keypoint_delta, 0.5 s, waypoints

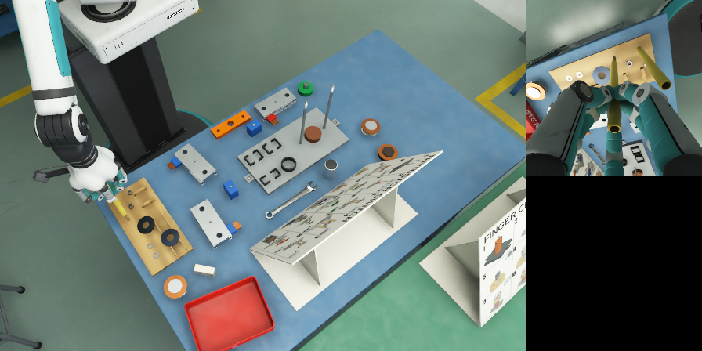R -359 850 435, 0 100 0, 61 0 79, 7, tips 0 -11 146, 10 -4 147, 6 10 146, -7 10 146, -11 -4 147. Base. Camera 1025, 0 87 49, 100 0 0

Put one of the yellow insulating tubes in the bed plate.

R644427579501501509500501490t500514491i479510485m488480485r512481485l522510484 B500500500
